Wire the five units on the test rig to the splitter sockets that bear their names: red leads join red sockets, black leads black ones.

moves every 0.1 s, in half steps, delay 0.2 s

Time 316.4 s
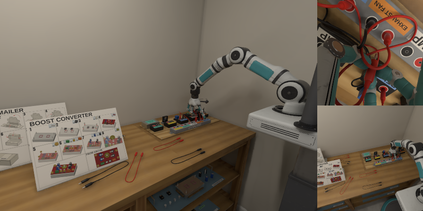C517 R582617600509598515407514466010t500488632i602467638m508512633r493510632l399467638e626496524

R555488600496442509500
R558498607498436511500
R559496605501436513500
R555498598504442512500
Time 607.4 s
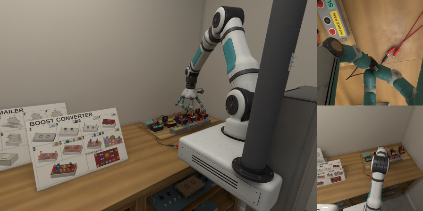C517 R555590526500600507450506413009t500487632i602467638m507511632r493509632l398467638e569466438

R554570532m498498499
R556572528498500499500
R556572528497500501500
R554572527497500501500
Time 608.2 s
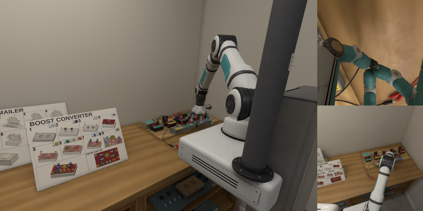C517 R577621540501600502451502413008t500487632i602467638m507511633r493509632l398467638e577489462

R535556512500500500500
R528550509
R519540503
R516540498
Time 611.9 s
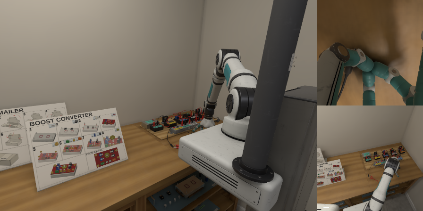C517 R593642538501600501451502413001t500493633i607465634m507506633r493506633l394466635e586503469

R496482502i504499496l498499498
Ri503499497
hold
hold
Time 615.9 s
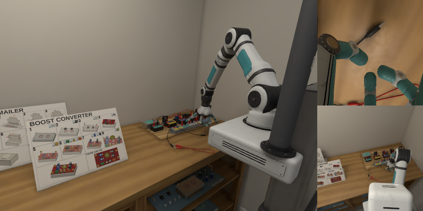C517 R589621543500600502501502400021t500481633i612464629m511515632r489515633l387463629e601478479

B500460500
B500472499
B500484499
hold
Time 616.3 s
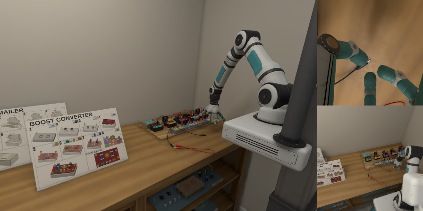C517 R606621556500600502501502400021t500481633i612464629m511515632r489515633l387463629e618478492

hold
hold
hold
hold
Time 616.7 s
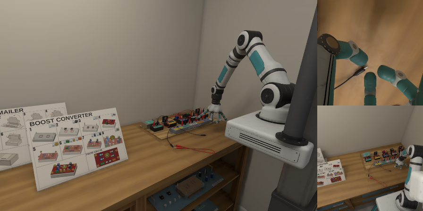C517 R609621558500600502501502400021t500481633i612464629m511515632r489515633l387463629e621478495

hold
hold
hold
R484498484
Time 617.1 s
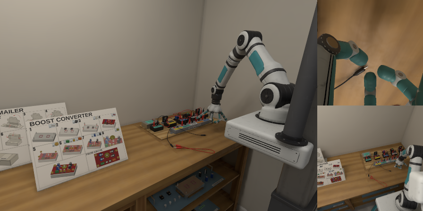C517 R610621558500600502501502400021t500481633i612464629m511515632r489515633l387463629e621478495

R463498470
R433500450
R414506434
R422532440
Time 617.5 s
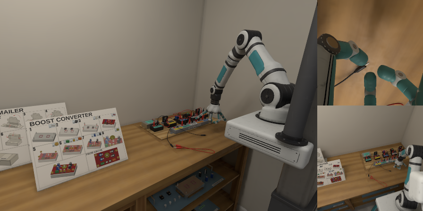C517 R606621555500600502501502400021t500481633i612464629m511515632r489515633l387463629e619477494

R447558457
R474566478
R492554494
R501530498
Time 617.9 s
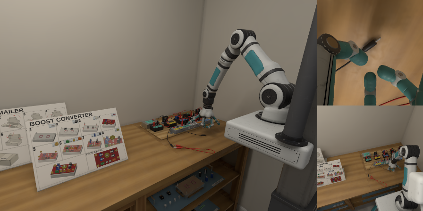C517 R590628544501600502501502400021t500481633i612464629m511515632r489515633l387463629e610479492

hold
hold
hold
hold
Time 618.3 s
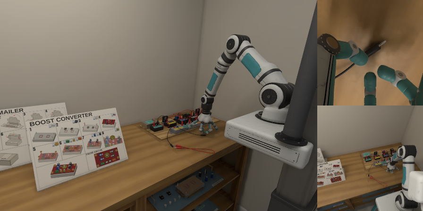C517 R589636543500600502501502400021t500481633i612464629m511515632r489515633l387463629e607484496

hold
R502498501
R503498502
hold
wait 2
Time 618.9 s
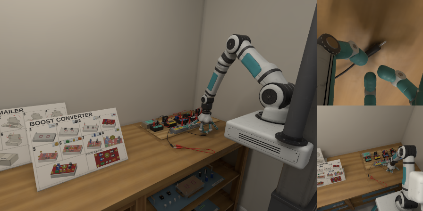C517 R589635543500600502501502400021t500481633i612464629m511515632r489515633l387463629e608484496

R504516501500504500500t500499500m501501500r499501500
R507532500500506500500
R507538500500506500500
R504532501500504500500
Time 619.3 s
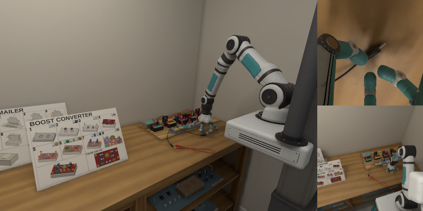C517 R590638543500600502499502400022t500481633i612464629m511516632r489515633l387463629e607485497

R504522498
R503512499
hold
hold
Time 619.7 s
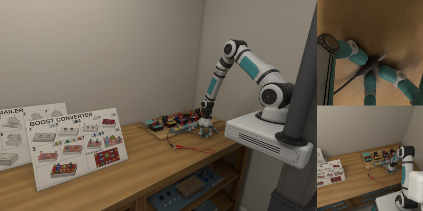C517 R590644544500600502497502400024t500480633i612464629m511516632r488516633l387463629e607490500

Rt500502500m499499500r501499500
Rt500505500m498496500r503496500
hold
Rt500505500m498496500
Rt500505500m497497500r502496500
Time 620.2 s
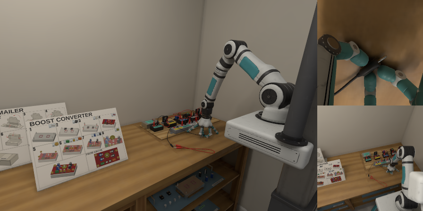C517 R590644544500600502497502400018t500484633i612464629m510514632r490514632l387463629e607490500

Rt500505500m497497500r502496500
Rt500501500m500501500r500500501
Rt500501498i498501502m500499499r501499499l503501502
Ri495502505l505502505
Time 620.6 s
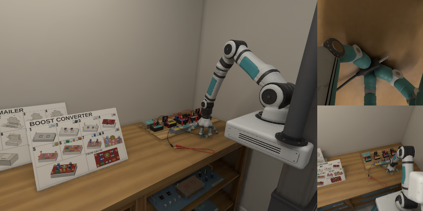C517 R590644544500600502497502400011t500488633i612464629m508512633r492512633l387463629e607490500

Ri494502505l506502505
Rl506502505
hold
Ri496501503l505502504
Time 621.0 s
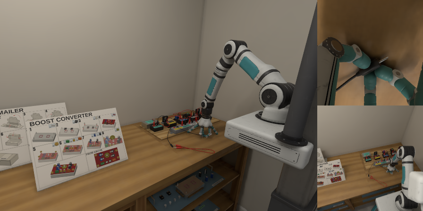C517 R590644544500600502497502400012t500487632i608465634m509512632r492512632l392465633e607490500

Ri495501504r500499499l505502504
hold
R502496497
R501490498
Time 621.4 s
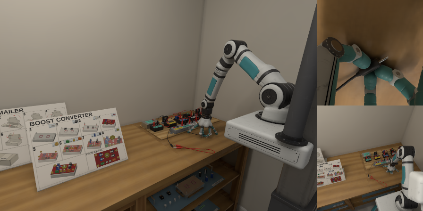C517 R590644544500600502497502400012t500487632i606466635m509512632r492512632l393466635e607490500

R501472498
R501450498
R504422498500502500500
R512406501500506500500
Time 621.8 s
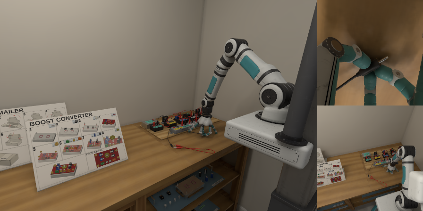C517 R590640544500600502497502400012t500487632i603466637m509512632r491512632l397467637e607488499

R533420508503516499500
R560450514506528499500
R587486521508540498500
R606508526513550499500
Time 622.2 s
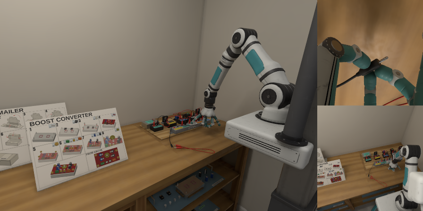C517 R595624545501600504488504401012t500487632i603466638m509512632r491512632l397467638e612476491

R601516522513550499500
R576508520512544501500
R519486511507530500500
R464466500506518499500
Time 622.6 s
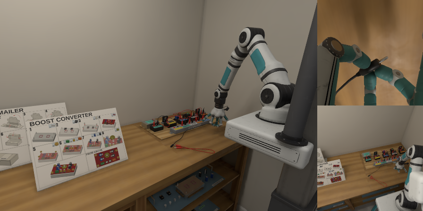C517 R615625550503599511455511411012t500487632i603466638m509512632r491512632l397467638e622475492

R422450493
R402444487
R392446487
R388456487
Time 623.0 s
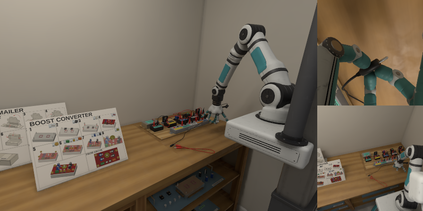C517 R606617551505599514445514418012t500487632i603466638m509512632r491512632l397467638e619472488

R385472487
R384488486
R382504488
R382516488
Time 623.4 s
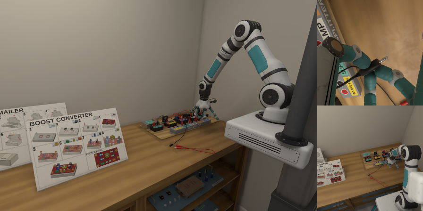C517 R582610548505599514445515418012t500487632i603466638m509512632r491512632l397467638e610469481

R390534488
R400550488
R420566489
R441574494
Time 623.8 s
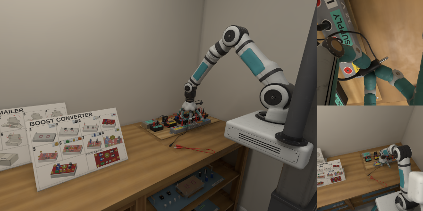C517 R557615545506599514445515417012t500487632i603466638m509512632r491512632l397467638e597476482

R469564496
R489546498
R501532498t500501500m500498499r501499499l501500500
R503526499
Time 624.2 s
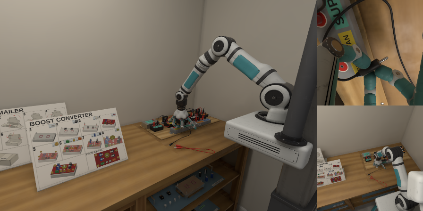C517 R546629544505599514445514417012t500487632i603466638m508512632r491512632l397467638e586488486

R503522499
R503518499
R504514498
R505518496
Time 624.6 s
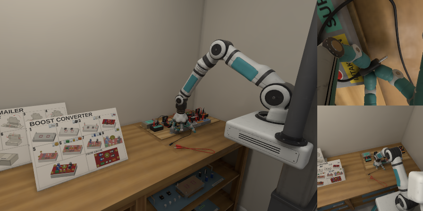C517 R546635544505599514445514417012t500487633i603466638m509511632r492512631l399467638e584492488

R506522495t500502499r499500502
R505518496
R505508496
R505496496
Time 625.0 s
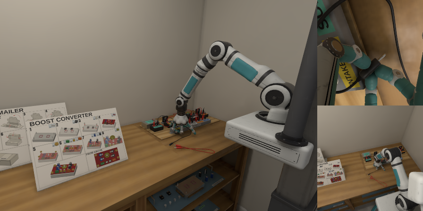C517 R546638543505599514445514418011t500487632i603466638m509512632r493512631l399467638e583493489

R506468495
R506446495500504500500
R493428507500514500500
R475422526501526503500
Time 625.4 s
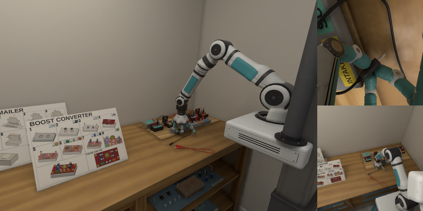C517 R547635542505599514445514418012t500487633i603466638m509512632r492512633l399467638e584492488

R454434551502542504500
R440456568503554502500r500498498
R431482574505560503500
R434502569507558504500
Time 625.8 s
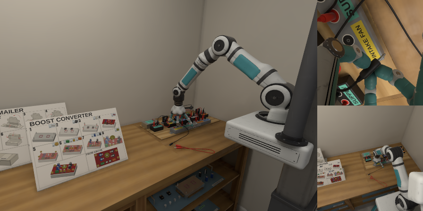C517 R539620549506599514427514433012t500487633i603466638m509512632r492512633l399467638e585487485

R454530551505542503500
R474552531503526502500
R491554513503512502500
R498542503
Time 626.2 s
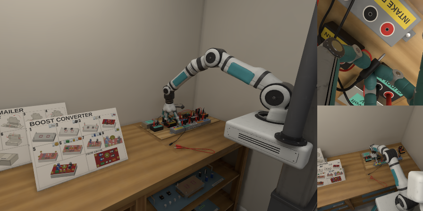C517 R527624562510599514408514464012t500487633i603466638m509512632r492512632l398467638e579502491

R501530498
R503526495
R506512492
R509502487
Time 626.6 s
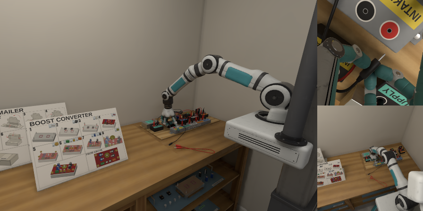C517 R526633563510598515406514468012t500487633i603466638m509512632r492512632l398467638e576511493

R510492482
R508488481
R510488482
R510490485
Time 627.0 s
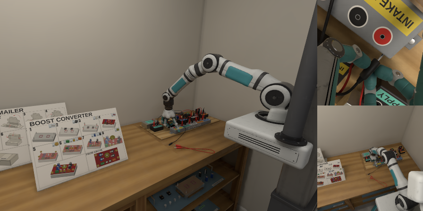C517 R527633560510598515407514467012t500487633i603466638m508512632r492511631l398467638e576509492

R506482492m499497498r501500500
R502476497
R502468501
R504460501497496501500
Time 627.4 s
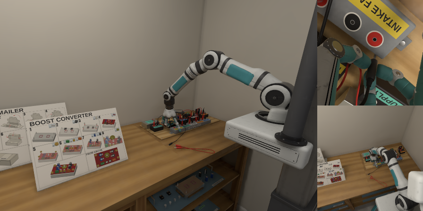C517 R528631558510598515407514467011t500488632i603466638m509511632r492511631l398467638e577505491

R511448502496484499500
R518438505494466501500
R525444505491446503500
R533458505489430505500
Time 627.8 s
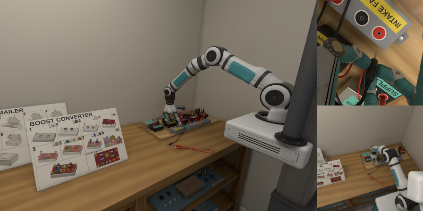C517 R529621558509599514410514459010t500488632i603466638m509511632r493511631l399467638e579500489

R536468508489424505500
R536472508492422504500
R532486507494434505500
R525504505497450505500
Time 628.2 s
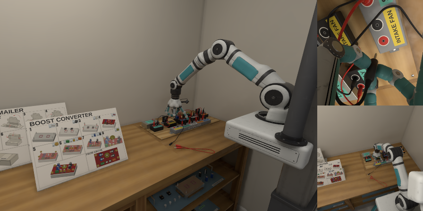C517 R535613560500600509441507420010t500488632i603466638m509511632r493511631l398467638e586491489

R515526503498470503500
R506542502499486502500
R503534499
R501514498
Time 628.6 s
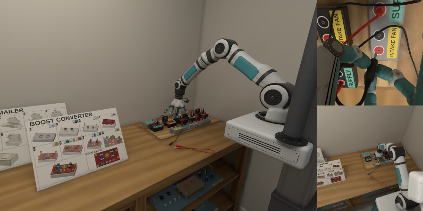C517 R539616561494600505469503405010t500488632i603466638m509511632r493511631l399467638e590490491

Rt500502499m499499500
hold
hold
R503518499
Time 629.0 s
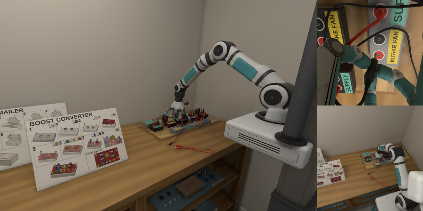C517 R539619561494600505470503405010t500488632i603466638m509511632r493511631l399467638e589493493

R503538499
R503538499
R503524499
R503510499
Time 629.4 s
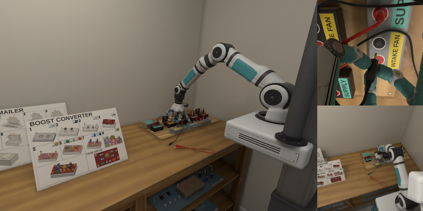C517 R539624561494600505470503405010t500488632i603466638m509512633r493511631l398467638e588495494

hold
hold
hold
R502504497506504499500
R504508493509510497500
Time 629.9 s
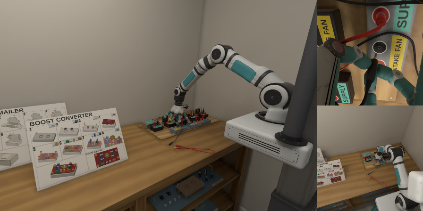C517 R539627561494600505470503405010t500488632i603466638m509512633r493511631l398467638e587497495

R506510492511512495500
R503510495511512495500
R505512496
R506510499503502499500
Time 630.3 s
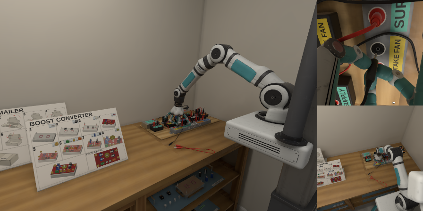C517 R539628560497599511464509407010t500488632i603466638m508512633r493511631l398467638e586496493

R506506502
R504504501
R506500499
R508498496
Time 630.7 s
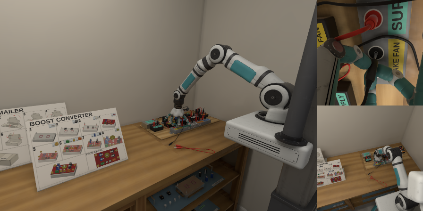C517 R540631560499599514462512408010t500488632i603466638m508512633r493511631l398467638e585497493

R509498497
R510498500
R512500501
R511500502
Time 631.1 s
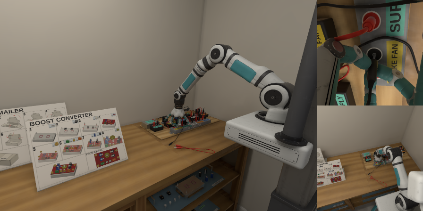C517 R541631560499599514462512408010t500488632i603466638m508512633r493511631l398467638e586497493

R509500501
R507500500
hold
R504498501
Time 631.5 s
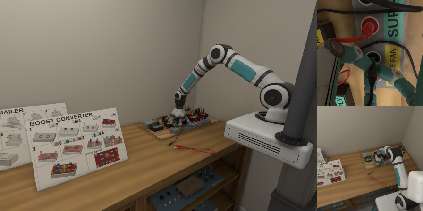C517 R542631560499599514462512408010t500489632i603466638m508512633r493511631l398467638e586496494

hold
hold
hold
R502498501
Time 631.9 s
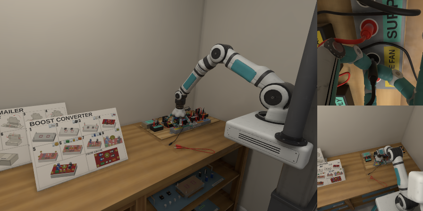C517 R543631560499599514462512408010t500489632i603466638m508512633r493511631l398467638e587496494

R501498503
R501500503
R501500503
hold
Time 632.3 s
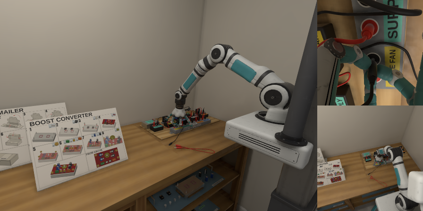C517 R542631560499599514462512408010t500488632i603466638m508512633r493511631l398467638e587497494

hold
hold
Rt500503498m498496497r501498499l501500501
R502500501t500505496i498501501m496495496r502496498l503501502
R502502501t500506495i496502503m496494495r503496497l505502503
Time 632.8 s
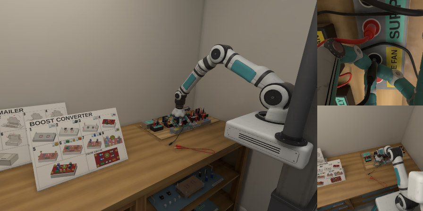C517 R542631561499599514462512408010t500489632i603466638m508512633r493511631l398467638e586497494

R503504502t500506496i494502504r503496498l506502504
R504506501t500507495i493502504m496493495r503496497l506502503
R503506499t500508494i495501503m495492494r504495496l505502503
R503508499t500509493i496501502m494491493l506502503
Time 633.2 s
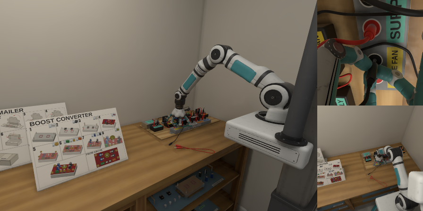C517 R542632561499599514462512408007t500490631i599468640m508512632r494508630l402468640e586497494

R503510499t500510492i496501502m494490493r505494494
Rm493490493r505493494l504501502
Ri497501501m494490493
R506508499i497501501
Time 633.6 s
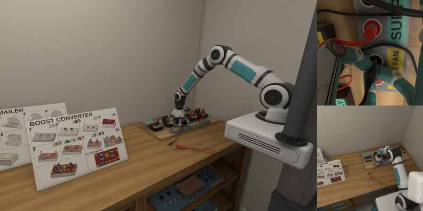C517 R542632561498599514462512408006t500490631i593469643m507512631r494508630l408471644e586498494

hold
hold
hold
hold
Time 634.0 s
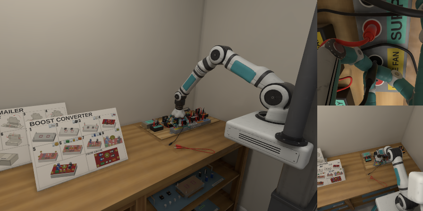C517 R542633561499599514462512408006t500490631i590471645m507511631r493508630l410471644e586498495

R504502501
R504500501
Rt500506495i506498497m496493496r503497497l495498497
Rt500498499i513496492m501499499r499502500l485495491
Rt500492501i518495489m504503501r496507502l481494488
Rt500491502i514496491m504503502r496507503l483494488
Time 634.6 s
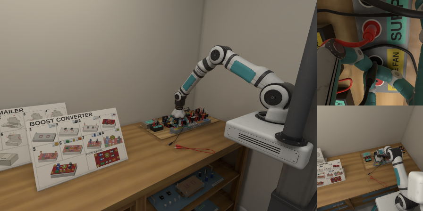C517 R542633561499599514462512408006t500490631i590470644m507512631r493508630l410471644e586498495

R503500499t500492502i510497493m504504502r496506503l489496491
R503494499t500495502i508497494l494498495
R505478496t500497501m501501500r499501500
R509462494
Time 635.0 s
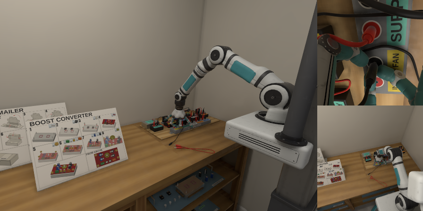C517 R542633561499599514462512408020t500482632i607465634m511514632r490514632l390464632e586499495

R509458494t500501500m499499500
R507468497t500502500
R503482499
hold
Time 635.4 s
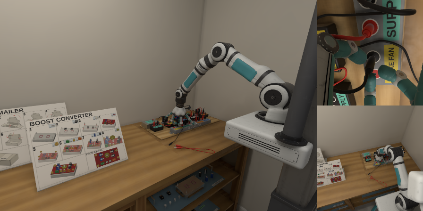C517 R543627560498599514462512408023t500479633i612463630m511516633r489515632l387463629e588494493

hold
hold
R499498502
R498498503t500502500m499498500r501499501
